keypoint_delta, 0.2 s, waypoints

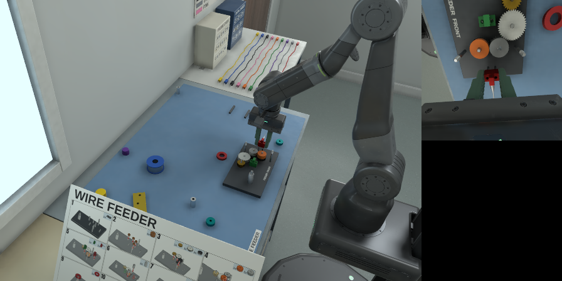R 229 779 934, 0 100 0, -92 0 39, 23. Base. Camera 1688, 4 64 77, 100 -7 0

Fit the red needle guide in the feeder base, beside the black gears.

R499500499490501505511501496 B500500500
